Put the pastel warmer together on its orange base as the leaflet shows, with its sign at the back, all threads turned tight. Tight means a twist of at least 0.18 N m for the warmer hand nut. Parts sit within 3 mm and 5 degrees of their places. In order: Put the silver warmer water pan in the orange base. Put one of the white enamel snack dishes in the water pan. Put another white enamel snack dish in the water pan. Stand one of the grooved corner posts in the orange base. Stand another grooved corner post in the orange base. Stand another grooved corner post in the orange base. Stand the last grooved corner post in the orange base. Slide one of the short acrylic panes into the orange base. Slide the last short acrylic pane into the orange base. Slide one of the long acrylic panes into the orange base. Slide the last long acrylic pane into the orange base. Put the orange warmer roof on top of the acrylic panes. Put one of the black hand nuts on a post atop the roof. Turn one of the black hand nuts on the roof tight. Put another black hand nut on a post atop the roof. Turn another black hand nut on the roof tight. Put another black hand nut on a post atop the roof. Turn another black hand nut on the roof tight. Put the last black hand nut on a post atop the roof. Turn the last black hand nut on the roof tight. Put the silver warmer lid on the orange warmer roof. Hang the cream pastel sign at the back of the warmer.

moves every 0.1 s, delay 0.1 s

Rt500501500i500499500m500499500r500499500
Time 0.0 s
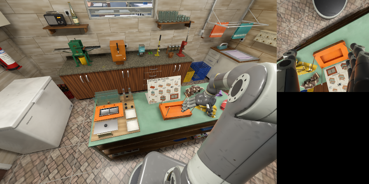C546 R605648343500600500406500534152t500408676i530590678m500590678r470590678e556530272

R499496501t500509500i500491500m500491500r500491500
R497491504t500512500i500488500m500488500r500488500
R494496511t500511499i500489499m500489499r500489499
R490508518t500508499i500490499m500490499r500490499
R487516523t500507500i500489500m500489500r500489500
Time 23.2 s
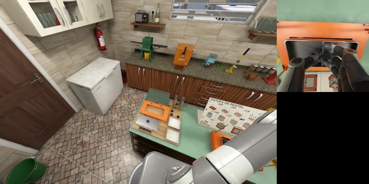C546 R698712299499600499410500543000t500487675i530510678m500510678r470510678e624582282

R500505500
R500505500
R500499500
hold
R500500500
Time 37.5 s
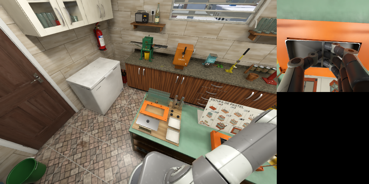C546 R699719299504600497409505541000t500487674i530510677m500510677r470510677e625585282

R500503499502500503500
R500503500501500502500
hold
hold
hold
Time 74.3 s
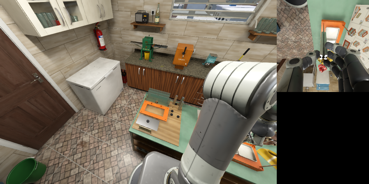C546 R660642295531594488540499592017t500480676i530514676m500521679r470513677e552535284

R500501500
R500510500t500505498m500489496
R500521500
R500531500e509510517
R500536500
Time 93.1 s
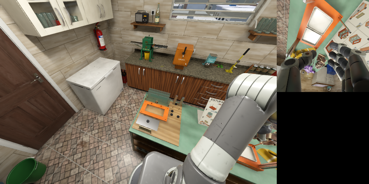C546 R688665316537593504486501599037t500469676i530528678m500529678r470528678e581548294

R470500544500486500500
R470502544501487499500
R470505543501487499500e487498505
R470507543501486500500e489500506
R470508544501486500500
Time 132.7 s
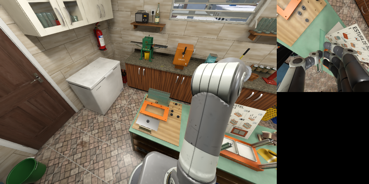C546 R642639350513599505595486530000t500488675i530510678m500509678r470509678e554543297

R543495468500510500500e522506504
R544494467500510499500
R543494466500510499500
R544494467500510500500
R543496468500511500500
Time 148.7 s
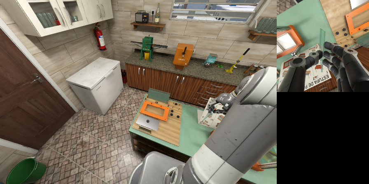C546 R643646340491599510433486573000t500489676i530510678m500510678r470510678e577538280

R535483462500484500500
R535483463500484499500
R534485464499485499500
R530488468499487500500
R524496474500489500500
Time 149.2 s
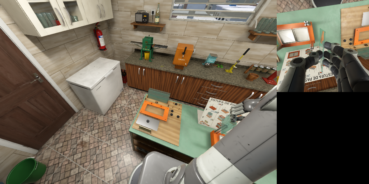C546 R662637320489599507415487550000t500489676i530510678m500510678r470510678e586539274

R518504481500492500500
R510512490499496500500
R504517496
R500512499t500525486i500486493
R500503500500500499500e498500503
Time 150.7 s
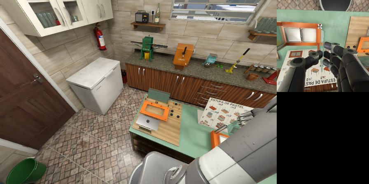C546 R669646312489599507410488541000t500489675i530510677m500510678r470510678e590542274

R500506500
R500504500
hold
hold
R500501500
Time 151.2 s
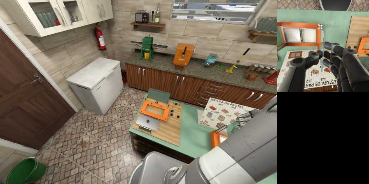C546 R669648312489599507410488541000t500489675i530510677m500510678r470510678e591543274

R500512500
R499525500
R500534500
R500538500
R500540500
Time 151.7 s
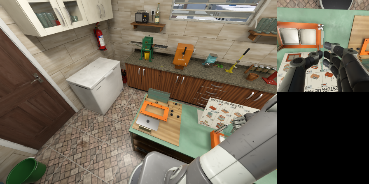C546 R669662312489599507410487541000t500489675i530510677m500510678r470510678e595546277

R499539500
R499537500e511513509
R500534500e511513509
R500526500e509511506
R500517500e506507503
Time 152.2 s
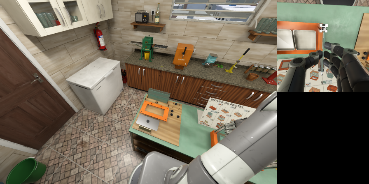C546 R669681312489599507410487541000t500489675i530510677m500510678r470510678e602554281

R499508499e502503501
R499502499
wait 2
Rt500519490i500489495m500489495r500489495
Rt500507498i500496499m500496499r500496499
Rt500499500i500501500m500501500r500501500
Rt500498500i500502500m500502500r500502500
Rt500497500i500503500m500503500r500503500
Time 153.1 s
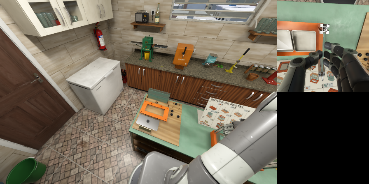C546 R669683312490599507410488541001t500487676i530511678m500511679r470511678e602554282

Rt500496500i500504500m500504500r500504500
Rt500494500i500506500m500506500r500506500
Ri500504500
Rm500503500r500503500
hold
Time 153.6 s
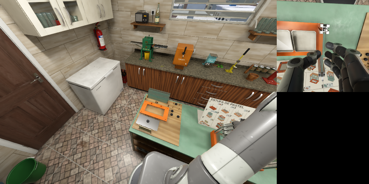C546 R669683312489599507410488541013t500481676i530517678m500517678r470517678e602554282

hold
hold
R500488501
R498476502
R493472507500502500500
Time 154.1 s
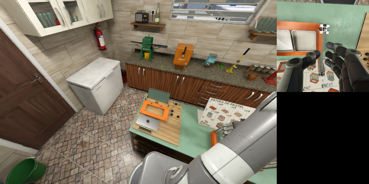C546 R669680312489599507410488541014t500480676i530517678m500517678r470518678e600552280

R486478513500504500500
R479488523500507500500
R471497530500511501500
R466502535500512501500
R464503536500513500500e477495517
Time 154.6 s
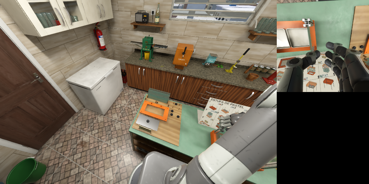C546 R658672324490599509416487553014t500480676i530517678m500517678r470518678e590547284

R464503537500513500500
R463503538500513500500
R464503537500513500500
R464503536500513501500
R464503537500512501500
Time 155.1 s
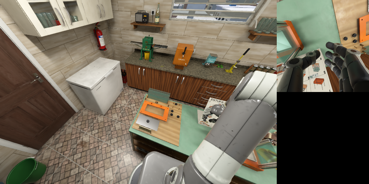C546 R638674344493599510432487572014t500480676i530517678m500517678r470518678e578545292

R463504538500512500500
R464504537500513500500
R463503537500513500500e476505517
R464503537500513500500e475506518
R464503537501513500500e476507517
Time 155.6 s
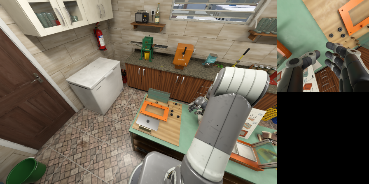C546 R618676365495599511452488587014t500480676i530517678m500517678r470518678e565548301

R463504537501513500500
R463504537500512500500
R463503537500512501500
R464503538501513501500
R464504537501513500500
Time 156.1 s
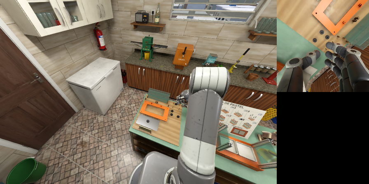C546 R598678385497599512475488596014t500480676i530517678m500517678r470518678e553554310

R463504537500513500500
R464503537500513500500e472519518
R464503538501513500500e472521517
R464504537501512500500
R464504537501512500500
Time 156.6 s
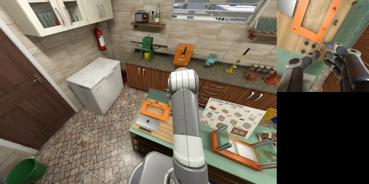C546 R577680406500599512500488599014t500480676i530517678m500517678r470518678e538565320

R464504537501513500500
R464504537501513500500
R463504537501512500500
R465503536501512500500
R469504533501511500500
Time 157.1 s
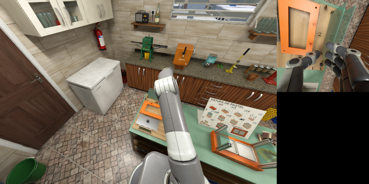C546 R557682426503599512524487596014t500480676i530517678m500517678r470518678e529582329

R473505528501509500500
R481509519501507501500
R490512510
R498509504501501500500
hold
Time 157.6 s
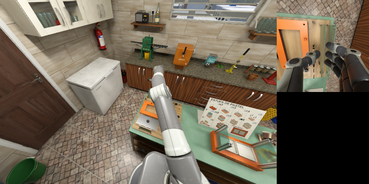C546 R546687437505599512536487592014t500480676i530517678m500518678r470518678e528596333

R500499500
hold
R500501500
R501508503498500501500
R502515505497500502500
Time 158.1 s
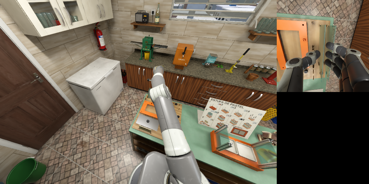C546 R546687437505599512536487592014t500480676i530517678m500517678r470518678e529598335

R503519504
R501516502499500501500
R500507500
hold
hold
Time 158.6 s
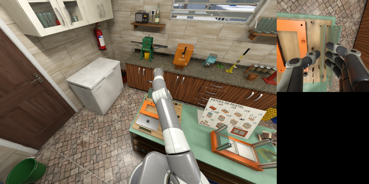C546 R547694438503600509537491593014t500480676i530517678m500518678r470518678e533605336

R500500500t500505500i500496500m500495500r500495500
Rm500494500
Rt500505500i500496500r500494500
Rt500505500i500495500m500494500r500494500
Rt500505500m500494500r500494500
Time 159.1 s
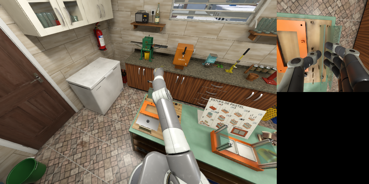C546 R547694439503600509537491593004t500485676i530513678m500512678r470512678e533605336

Rt500505500i500495500r500495500
Rt500502499i500500499m500498499r500498499
Rt500511495i500496498m500494497r500494497
Rt500521489i500491495m500489494r500489494
Rt500527485i500487495m500485493r500485493
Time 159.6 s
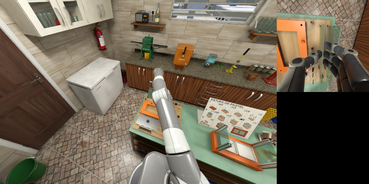C546 R547694439503600509537491593000t500487676i530510677m500509678r470509678e533605336

hold
Ri500488495m500485493
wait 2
R500486500
R501472499
R503465496
R507467491
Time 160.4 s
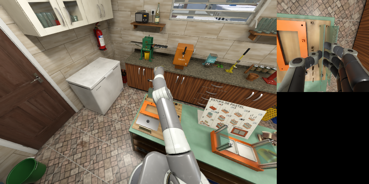C546 R547687438503600509537490593000t500488675i530509677m500509678r470509678e532599335

R515474483e490467488
R524481473
R530484465
R533483461
R535482460500501499500
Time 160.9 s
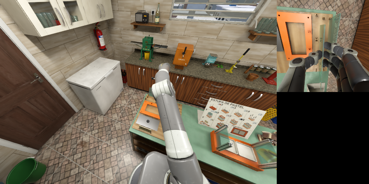C546 R559675425503599510537490592000t500488675i530509677m500509678r470509678e530577326

R535482460
R534482460
R535483460
R535483460
R535482461e509476480
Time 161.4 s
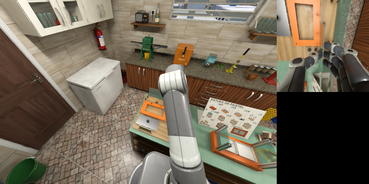C546 R578666403503599511537489592000t500488675i530509677m500509678r470509678e534557314

R535482461499501499500e509478480
R535483461e511479479
R535483460e513480479
R535482461e513481479
R535482461e513483479
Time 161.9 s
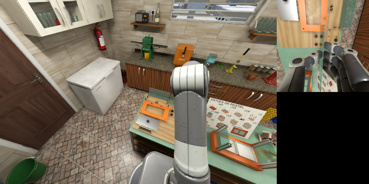C546 R597657382504599511538489592000t500488675i530509677m500509678r470509678e541545302

R534483461499501500500e513485479
R534483461500501500500e513486479
R535482460
R535483460
R535483461
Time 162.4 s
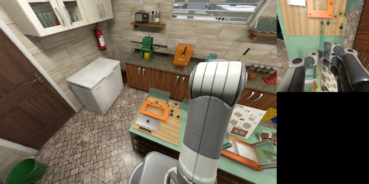C546 R616647360504599511539488591000t500488675i530509677m500509678r470509678e549537289

R535484461
R535486460499501500500
R536489459
R535493459
R536495459500500499500e512499494
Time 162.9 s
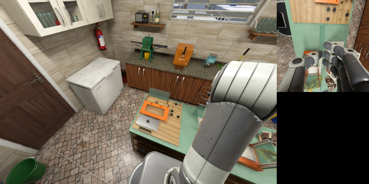C546 R636640338503599511539488591000t500488675i530509677m500509678r470509678e557534281

R536496459500501499500
R535496459
R536495459
R537495459
R536496459
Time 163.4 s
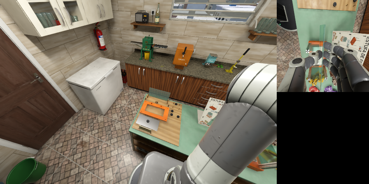C546 R656638315504599511540488591000t500488675i530509677m500509678r470509678e566535279

R535496459500501499500
R536496459
R534496461
R531498464e524509501
R525502472
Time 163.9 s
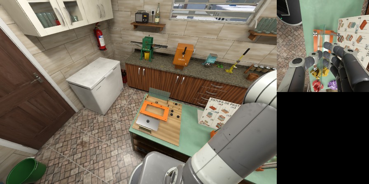C546 R675636294504599512541488591000t500488675i530509677m500509678r470509678e579538278

R518507480
R510513488
R504516494
R501512499
hold
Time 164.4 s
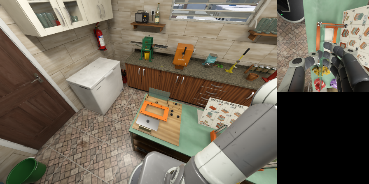C546 R682642286504599511541488591000t500488675i530509677m500509678r470509678e586542279

R499499500
hold
hold
hold
R500500500
R499502500
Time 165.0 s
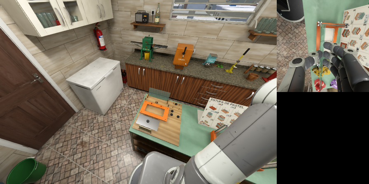C546 R682643286505599511541488591000t500488675i530509677m500509678r470509678e585542279

R498504500500500499500
R499505500
R500505500
R500505500
R500505500
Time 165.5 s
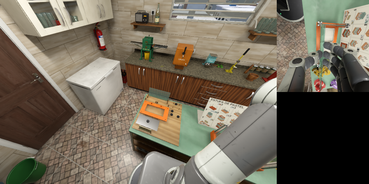C546 R682645286505599512541487590000t500488675i530509677m500509678r470509678e586542279

R499505500
R499504500
hold
hold
hold
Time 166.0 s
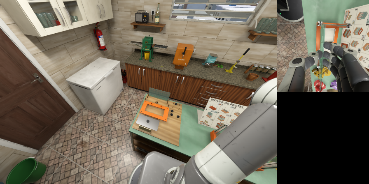C546 R682648286505599511541487591000t500488675i530509677m500509678r470509678e586542280

R500512500
R500525500
R500535500e511512510
R500538499
R499540499
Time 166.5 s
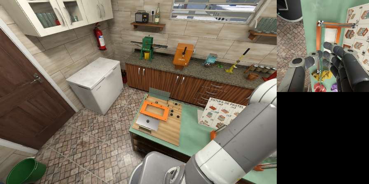C546 R682662286505599511541488591000t500488675i530509677m500509678r470509678e591547283

R499539499
R500537500
R500533500
R499526500
R499517499
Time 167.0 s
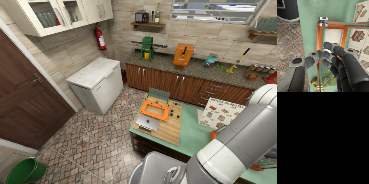C546 R682681286505599511541488590000t500488675i530509677m500509678r470509678e599554286

R500507500
R500501500
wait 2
R500501500t500513494i500494498m500492497r500492497
Rt500501500i500499500m500499500r500499500
Rt500498500i500501500m500501500r500502500
Rt500498500i500503500m500503500r500503500
Rt500497500i500504500m500504500r500504500
